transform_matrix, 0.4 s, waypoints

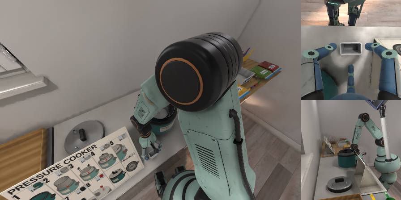R 202 156 866, -33 -12 -94, 13 98 -17, 80, tips 0 -48 147, 42 24 146, -41 24 147. Base. Camera 49 194 1511, 63 -14 -76, -21 -98 0
matrix: -0.936 0.133 -0.327 0.202 0.181 0.976 -0.123 0.156 0.302 -0.175 -0.937 0.866; gripper: 0.080; thumb: 0.000 -0.048 0.147; index: 0.042 0.024 0.146; middle: -0.041 0.024 0.147
base: 0.000 0.000 0.000

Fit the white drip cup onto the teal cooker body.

gripper: 0.059; thumb: 0.000 -0.037 0.146; index: 0.031 0.018 0.146; middle: -0.031 0.018 0.147
